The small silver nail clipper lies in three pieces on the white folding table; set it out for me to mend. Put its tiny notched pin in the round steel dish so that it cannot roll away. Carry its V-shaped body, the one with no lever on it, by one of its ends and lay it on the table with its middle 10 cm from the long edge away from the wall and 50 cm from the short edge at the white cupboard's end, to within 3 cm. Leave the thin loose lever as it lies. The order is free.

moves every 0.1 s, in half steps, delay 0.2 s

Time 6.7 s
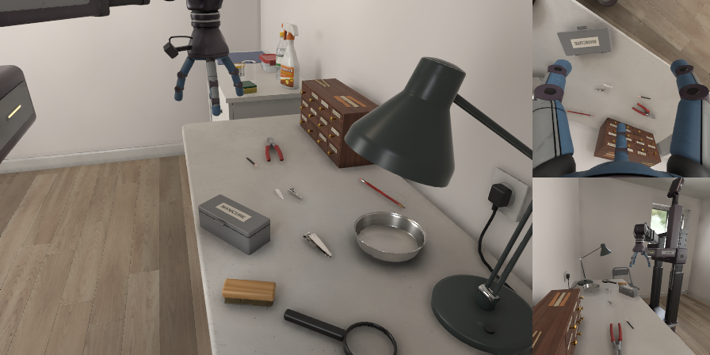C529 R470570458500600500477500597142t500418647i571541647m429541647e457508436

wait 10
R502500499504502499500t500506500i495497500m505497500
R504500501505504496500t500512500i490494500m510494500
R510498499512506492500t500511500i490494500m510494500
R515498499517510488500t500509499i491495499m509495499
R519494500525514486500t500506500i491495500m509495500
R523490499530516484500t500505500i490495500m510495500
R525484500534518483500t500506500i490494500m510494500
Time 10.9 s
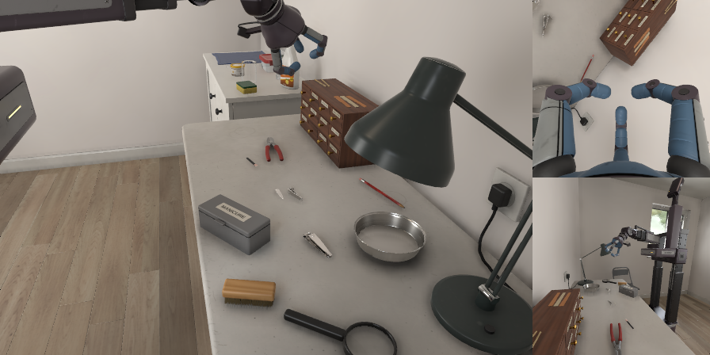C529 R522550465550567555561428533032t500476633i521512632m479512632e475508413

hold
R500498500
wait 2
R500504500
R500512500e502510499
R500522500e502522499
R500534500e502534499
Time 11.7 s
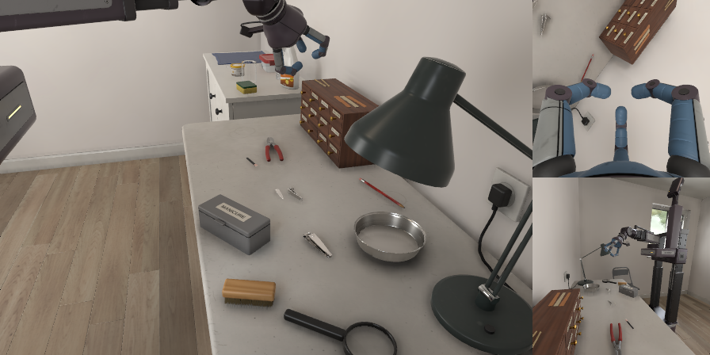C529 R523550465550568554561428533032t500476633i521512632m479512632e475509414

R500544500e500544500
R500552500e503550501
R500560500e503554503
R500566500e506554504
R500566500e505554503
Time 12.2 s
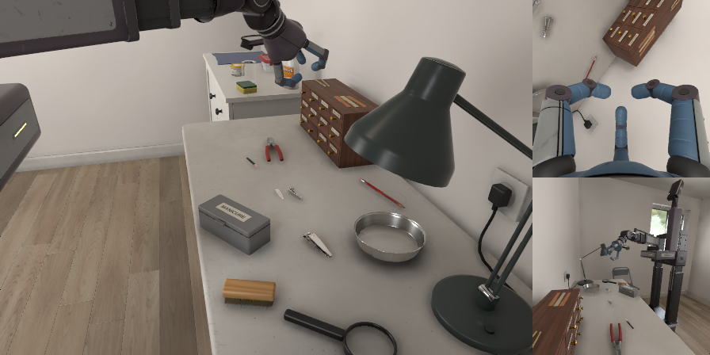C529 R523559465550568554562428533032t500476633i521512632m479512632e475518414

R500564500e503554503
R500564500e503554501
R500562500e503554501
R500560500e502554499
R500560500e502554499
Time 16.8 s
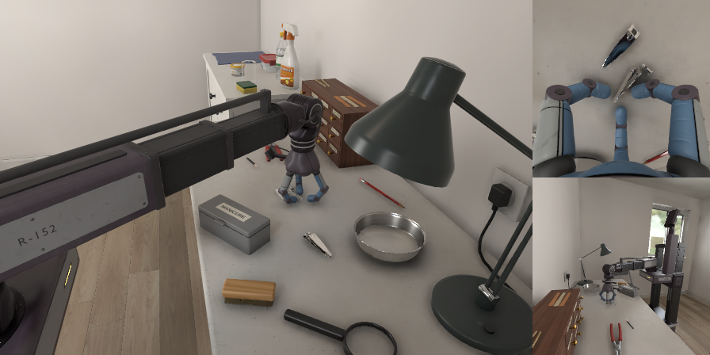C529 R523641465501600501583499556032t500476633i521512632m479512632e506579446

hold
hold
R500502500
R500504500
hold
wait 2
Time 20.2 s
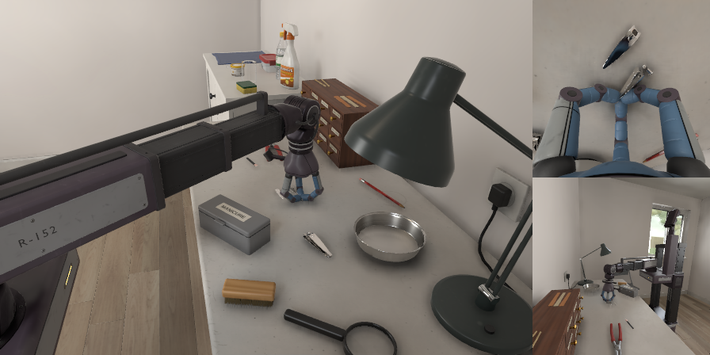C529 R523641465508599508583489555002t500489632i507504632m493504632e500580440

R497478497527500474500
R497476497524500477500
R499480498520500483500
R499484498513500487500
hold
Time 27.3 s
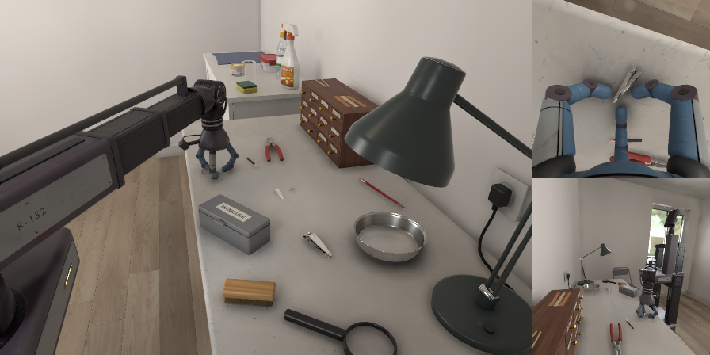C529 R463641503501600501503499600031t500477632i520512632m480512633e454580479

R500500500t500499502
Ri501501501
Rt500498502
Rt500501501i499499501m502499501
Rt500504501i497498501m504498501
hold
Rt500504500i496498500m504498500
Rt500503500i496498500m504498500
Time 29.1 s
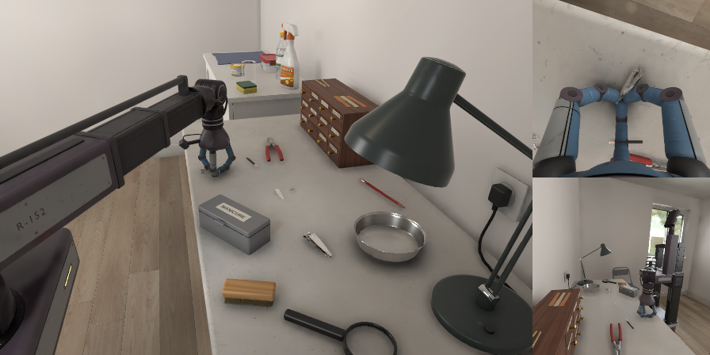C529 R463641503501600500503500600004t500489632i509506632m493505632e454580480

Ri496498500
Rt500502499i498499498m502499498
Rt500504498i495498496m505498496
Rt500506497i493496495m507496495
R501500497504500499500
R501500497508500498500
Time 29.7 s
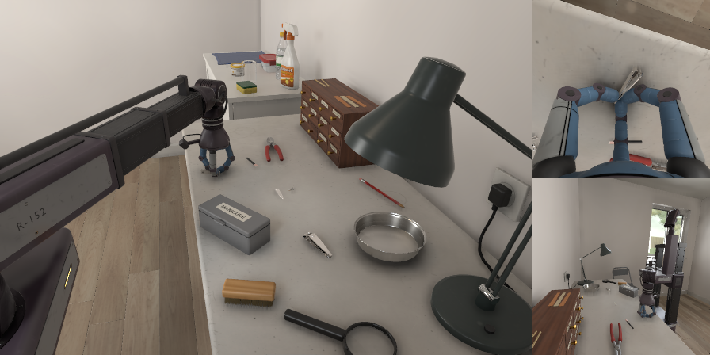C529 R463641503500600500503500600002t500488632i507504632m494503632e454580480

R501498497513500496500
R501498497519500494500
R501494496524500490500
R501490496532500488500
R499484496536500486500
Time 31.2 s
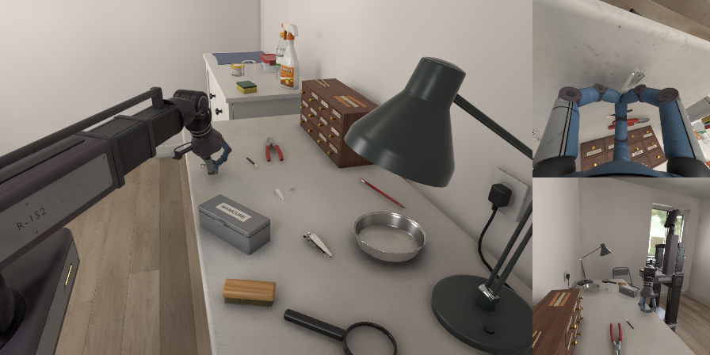C529 R463635503516590541499458591002t500489632i507504632m494503632e445580454

R499492498510500497500
R504484494517502494500
R510476486521506493500
R529474472524516496500
R545480456520524504500
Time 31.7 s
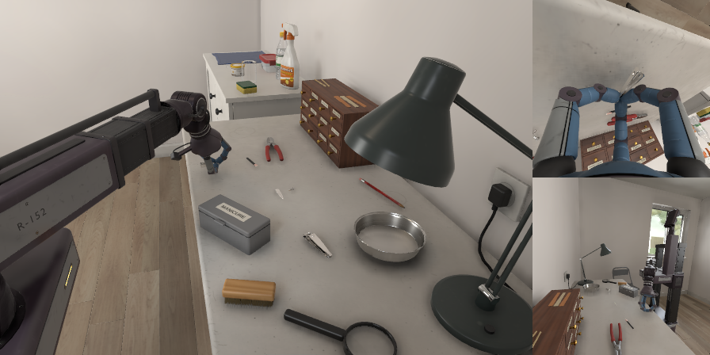C529 R464632502519585549499451587002t500489632i507504632m494503632e444580449

R552500452506528511500
R546520460488524516500
R532534477472518518500
R522538489464510518500
R511536496462506519500
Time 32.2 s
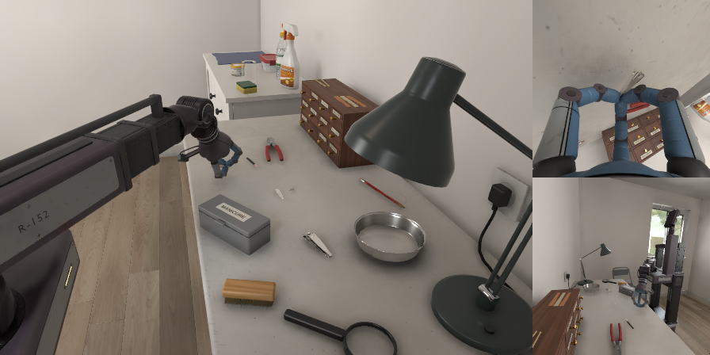C529 R473633494521586546518451585002t500489632i507504632m494503632e450580443

R504532501460502519500
R503524501462500519500
R501518504465500516500
R501512504471500514500
R501508504475500512500
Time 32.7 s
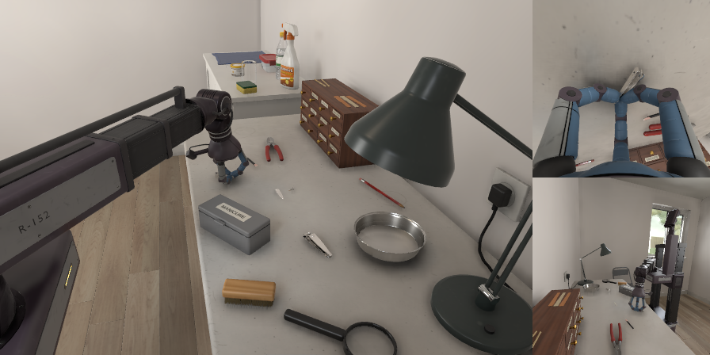C529 R475640493509598519525480595002t500489632i507504632m494503632e459580459

R501506502478500511500i493495494m507497495
R501504502482500508500
R500502500487500506500
R500500500490500503500
R500500500i494496495
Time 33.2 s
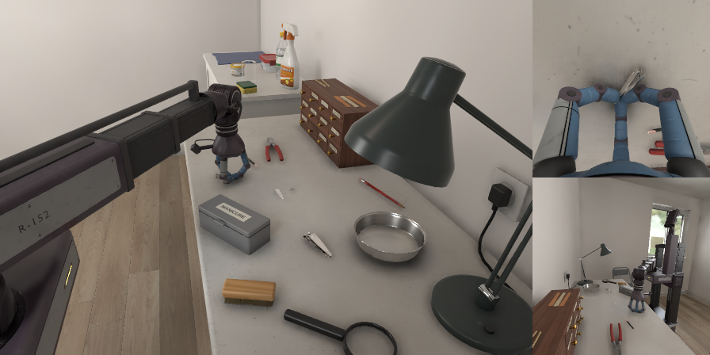C529 R474641493501600502526497597001t500489632i506504632m494503632e463580469

R500500500498500501500m506496495
hold
hold
hold
Rt500504498
Rt500500498i499499497m501499497
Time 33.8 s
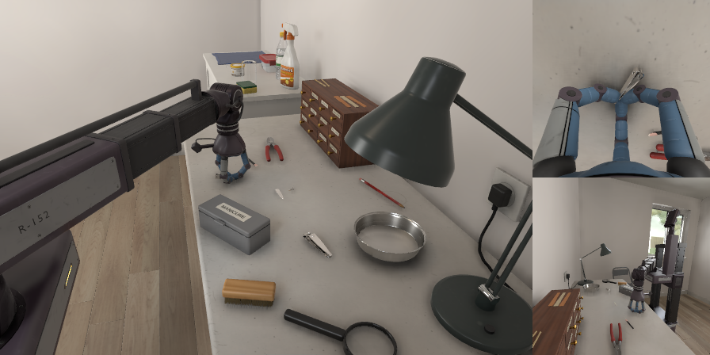C529 R474641493501600500526500597001t500489632i506504631m494503632e464580470

Rt500494501i507504500m493504500
Rt500490502i512507501m487507501
Rt500490502i512506502
Rt500491502m492505501
Rm496503501
Rt500495501i502502501m497502501
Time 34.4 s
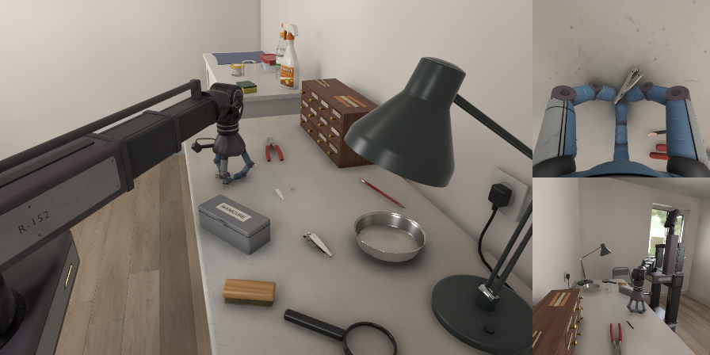C529 R474641493501600500526499597023t500480632i517510632m484509632e464580470

Rt500496501m497502501
R500500500502500499500t500495501i503502501m496502501
R500500500506500498500i504503501m495502501
R500500500509500495500m496502501
R499498498516500493500t500497502i503502501
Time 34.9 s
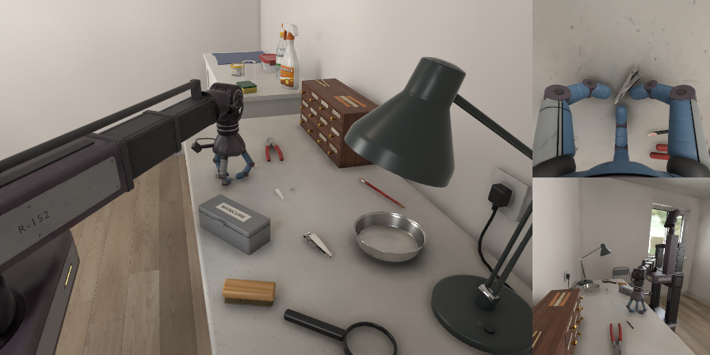C529 R474641493501600501526499597031t500475632i519511632m480511632e463580469

R499494498525500488500t500498502
R499490496535500484500t500499502
R499484496540500481500t500502501i496498498m504498498
R501476496542500480500t500505499i493496496m507496496
R504468494542500480500t500506498i492495496m508495496
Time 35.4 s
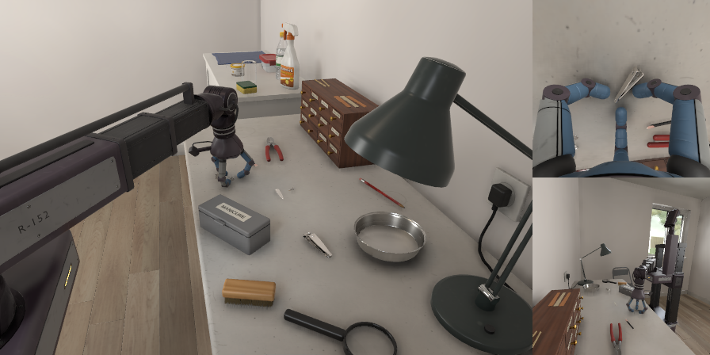C529 R474640493508598517525481595036t500475632i522513633m477513633e458580458

R511462490541500478500
R519456487541500478500t500497502i504502503m496502503
R532452481541502476500
R547446476538504475500m495503503
R570444469536504474500
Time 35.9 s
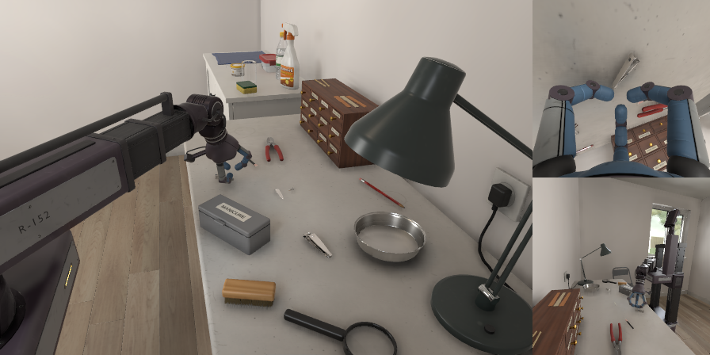C529 R477632492523586546520449584025t500478631i517510631m483510631e452580439

R588446465529506474500
R607462459518506479500
R612482457506508485500
R611506460492506496500
R600524465482506502500
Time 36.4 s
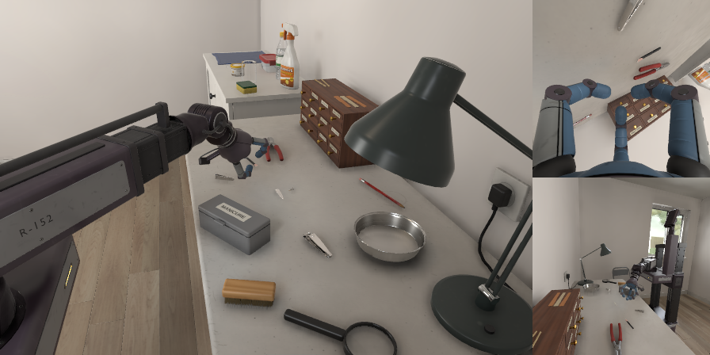C529 R498621484540568562511429570032t500476633i520512633m479512633e460580425

R583532471477506507500
R566530476479506507500
R547522483483504506500
R532514488489502504500
R517508494
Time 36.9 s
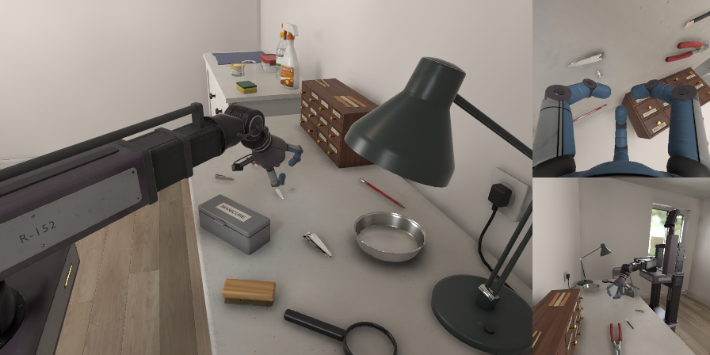C529 R515626478540576552516439578032t500476633i520512633m479512633e476580427

hold
hold
hold
R500504500496500501500t500504500i498499500m503499500
R500510500493500504500t500503499i498499499m502499499
R501520502487500511500t500505498i495497497m505497497
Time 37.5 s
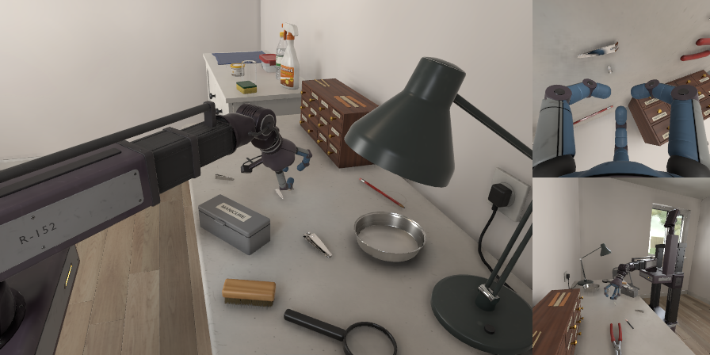C529 R518628477539579548517443580031t500477633i520512633m480511633e478580428

R501530502480500517500t500500499i499500500m501500500
R501536504473500521500t500501499i498499499m503499499
R503538503468500525500t500499502i501500502m499500502
R503536503467502528500t500501501i499499500m501499500
R503532503467502528500t500499501i501501501m499500501
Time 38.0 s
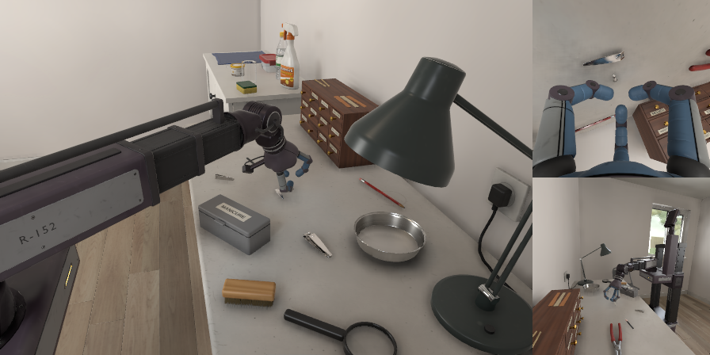C529 R518634477530588537522456587024t500480631i517510631m483510631e484580436

R503526503469500527500t500500501
R503520503470500524500t500499500i501500501
R503514503473500521500t500501500
R501508504476500518500t500500499
R501506504482500516500
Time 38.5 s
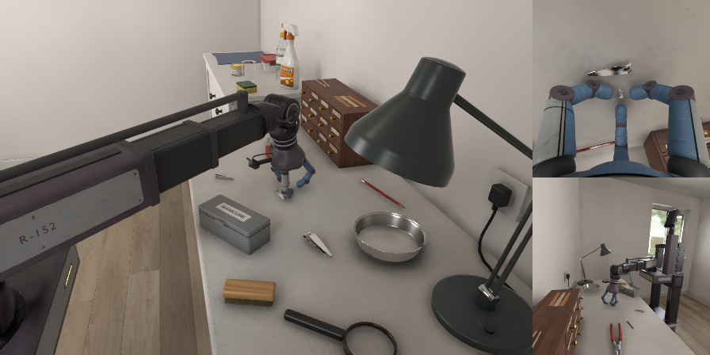C529 R518640477512598514529483594025t500480632i518510633m483510632e496580450

R501504504485500513500t500499501
R501502502490500509500
R500500500493500504500i500501500
R500500500
R500500500498500501500
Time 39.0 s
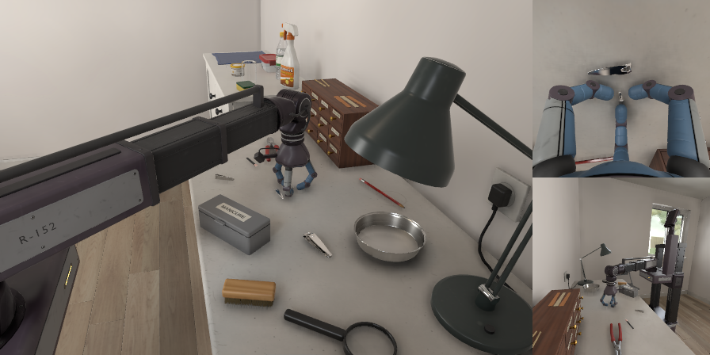C529 R518641477501600502530498595024t500480632i518510632m483510632e502580457

Rt500499502
Ri500501501
Rm499501501
Rt500502501i498499501m502499501
Rt500504500i496498500m504498500
Rt500504500
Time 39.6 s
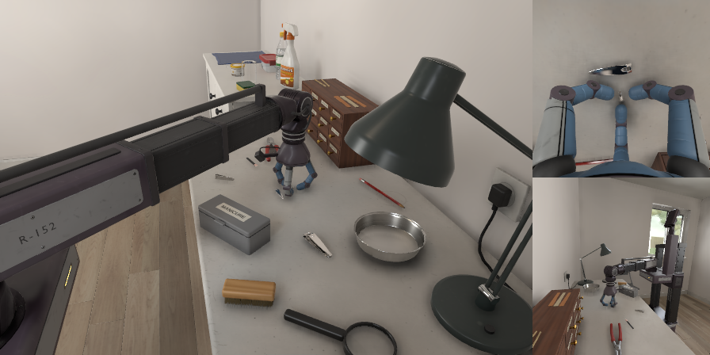C529 R518641477500600500530500595024t500481632i517510632m483510632e502580457

Rt500504500i496498500m504498500
Rt500503501i496498501m504498501
Rt500503501i496498501
Rt500504500i496498500m504498500
Rt500504500i496497500m504497500
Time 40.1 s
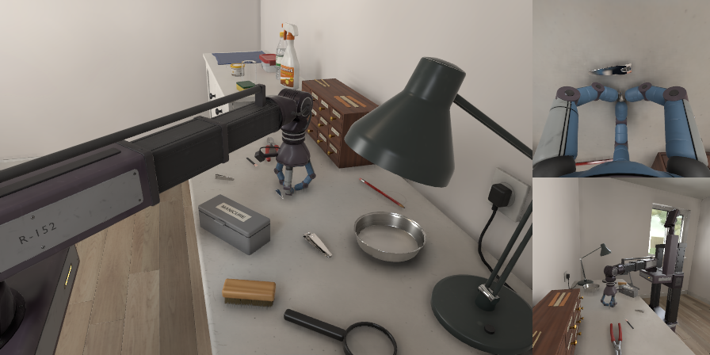C529 R518641477500600500530500595010t500487632i511507632m489507632e502580457

Rt500504500i496497500m504498500
Rt500504501i496498501m504498501
Rt500499500i500499500m501500500
Rt500501499i498498498m503498498
Rt500502497i496498496m504498496
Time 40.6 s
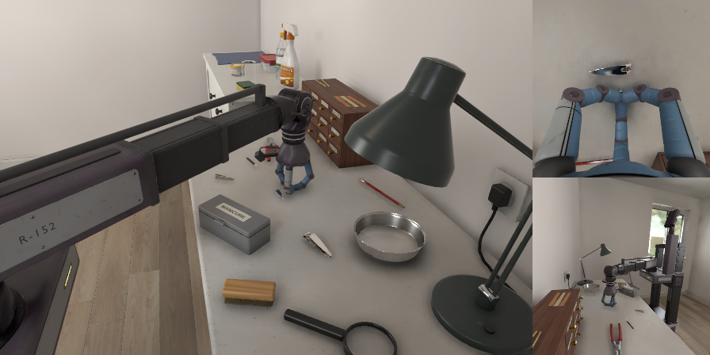C529 R518641477500600500530500595001t500492633i507505633m493504633e502580457

R500500500503500497500t500502498i496498497m503498497
R499500498507500496500
R499498498510500492500i497498498m503499498
R499498498515500489500
R499494498520500483500
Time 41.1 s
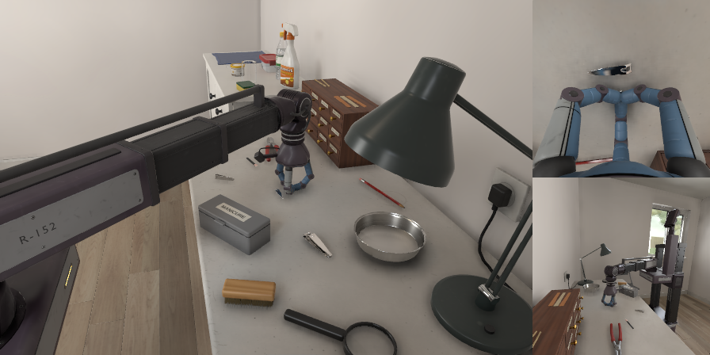C529 R518641477503600503530496595001t500491631i507504632m493504631e500580455

R497490497525500479500
R497484497530500476500
R497480497532500475500
R497478497528500476500
R499478496525500479500
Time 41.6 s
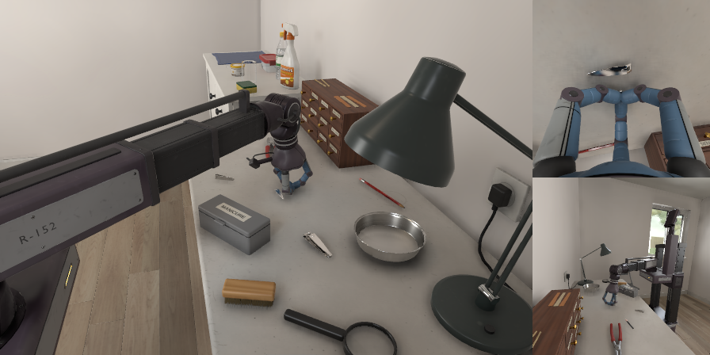C529 R518639477518596522528474592001t500491631i507504632m493504631e491580444

R499482498518500484500
R499486498513500489500
hold
hold
hold
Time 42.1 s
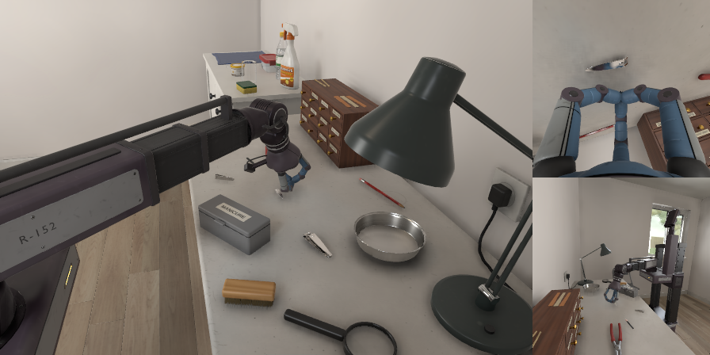C529 R518635477528590534524459588001t500491631i507504632m493504631e485580436

hold
R500496500503500497500
R501490497508500493500
R505480490514498485500
R514470479518498479500
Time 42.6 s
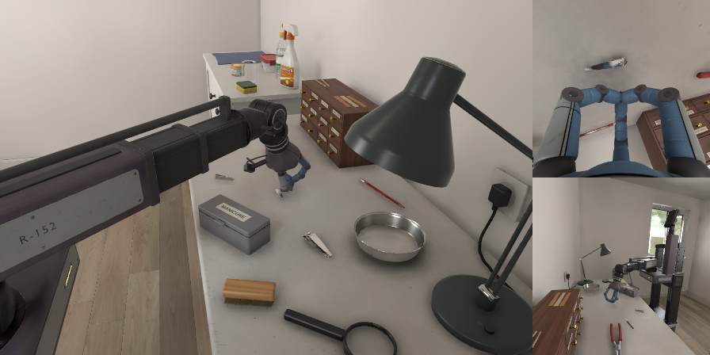C529 R518634477530588536523457587001t500491631i507504632m493504631e484580435

R534460455522498470500
R554452432520498464500
R570452412515496462500
R578456405509496463500
R584468403500498468500
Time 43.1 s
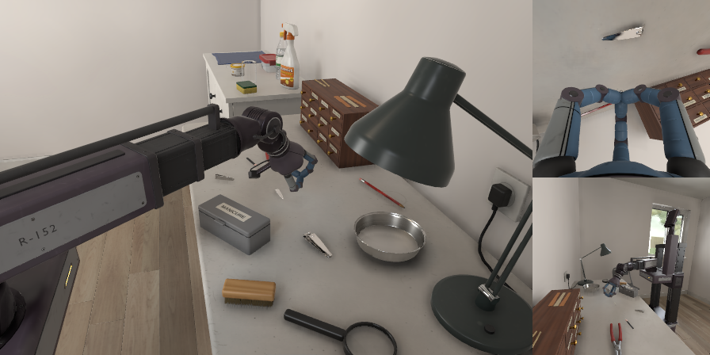C529 R527625467546574548510441580001t500491631i507504632m493503631e481580419

R585478401493498473500
R585488401487500479500
R585498401482500485500
R588508402478500490500t500502499i497497497m502499499
R588520402474498498500
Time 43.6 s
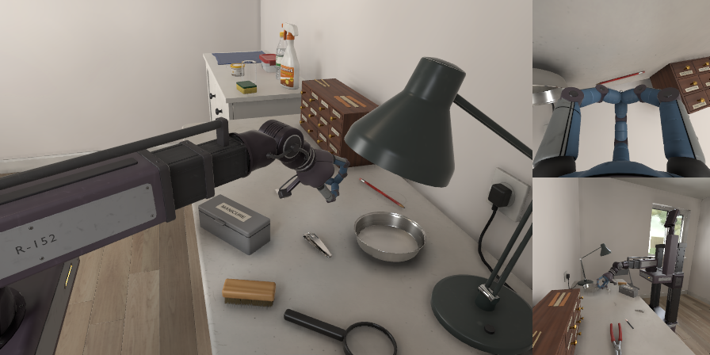C529 R546620445559566546497445583001t500491631i507504632m493503631e490580401

R587532404470498505500
R582540410469496514500
R573546421469496521500
R562546433470498524500
R543542457473498526500
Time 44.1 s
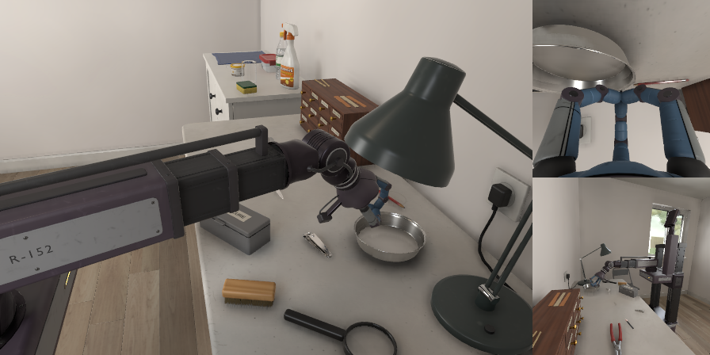C529 R564627424554578532497463593001t500491632i507504632m493503631e509580392

R525536475479500526500
R511528490484500522500
R505520496489500518500
R500514500494500513500
R501510502497500509500
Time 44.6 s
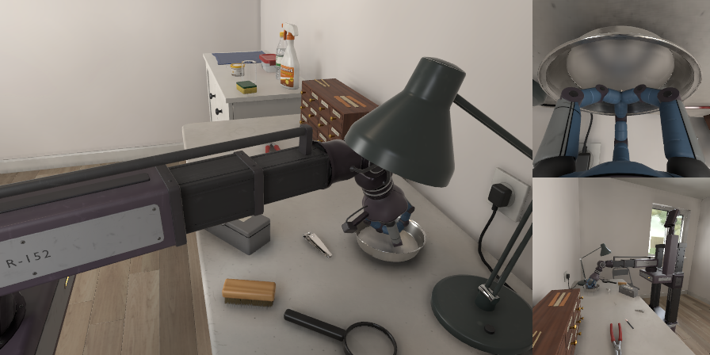C529 R570635417539590519501478598001t500491632i507504632m493503631e524580394

hold
hold
hold
hold
Ri498498499m501500500
R500498500t500499500i499500500m501500500
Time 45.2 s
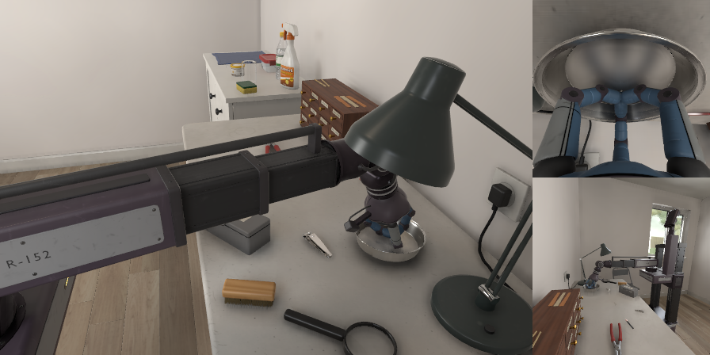C529 R570636417535592518502480598001t500491632i507504632m493503631e526580395

Ri501501500m499500500
Rt500498500i502501500m498501500
R500496500501500496500t500498500i503501500m497501500
R500494500504500492500t500495500i505502500m495503500
R497488499506500487500t500490500i509505500m491506500
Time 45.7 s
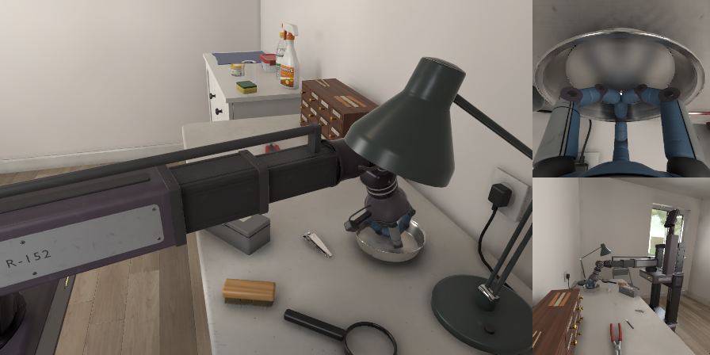C529 R570636417535592518502480598005t500489632i509505632m492504632e526580395

R497482499509500482500t500485502i513508501m487508501
R497474497513500475500t500483502i515509501m484510501
R495464497515500470500t500484506i516510508m483510508
R492456496518500465500t500486510i515509511m485509511
R490448495517500463500i510506509
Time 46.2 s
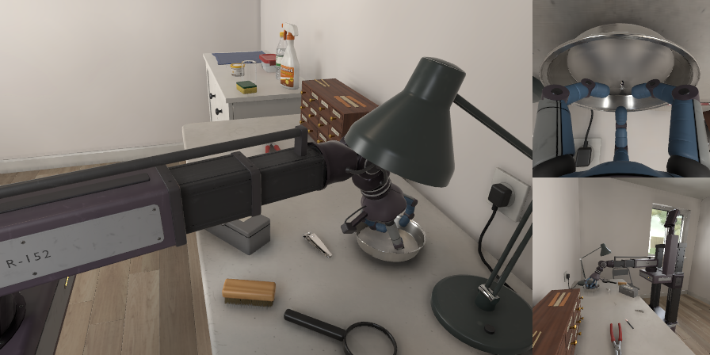C529 R570631417549584525499472596045t500469635i526515634m474515634e518580391

R482442491519500462500
R470440485518500465500t500497502
R445446472515500470500t500499500
R422458460512500477500t500500499
R410476456t500500499
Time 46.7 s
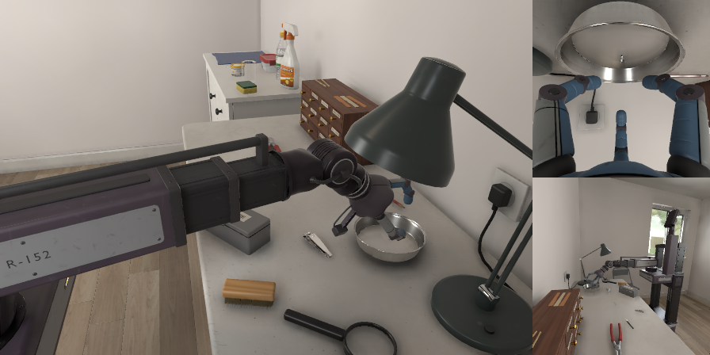C529 R565619415568564535490461592067t500459644i536521643m464521643e501580382

R412492457
R426502465
R440504471499500503500
R458504480
R473502488
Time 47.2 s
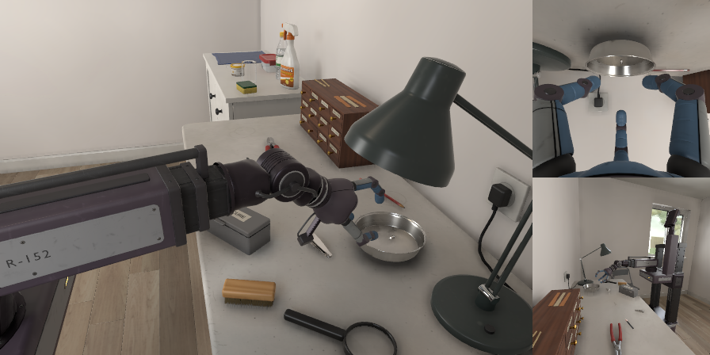C529 R547616406572559537487459590067t500459643i536521643m464521643e481580373

R487502494
R495502497
hold
hold
hold
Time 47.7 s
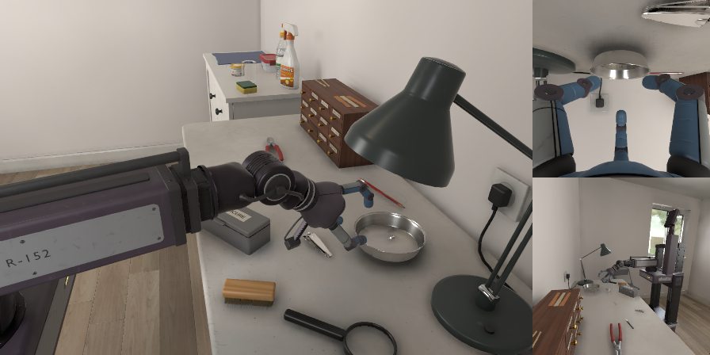C529 R544616405571560536488460591067t500459643i536521643m464521643e478579371

hold
hold
hold
hold
hold
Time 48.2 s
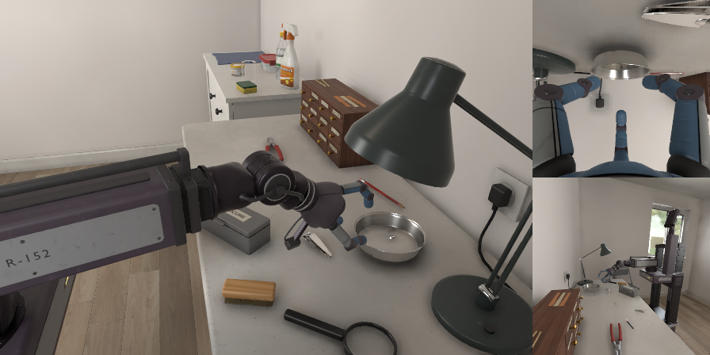C529 R544616405571560536488460591067t500459643i536521643m464521643e478579371

hold
hold
hold
hold
hold
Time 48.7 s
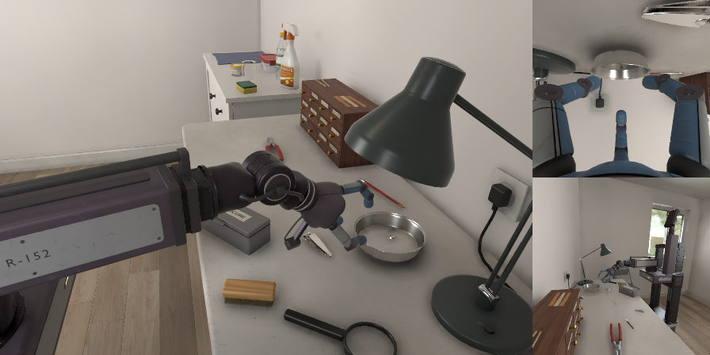C529 R544616405571560536488460591067t500459643i536521643m464521643e478579371

done
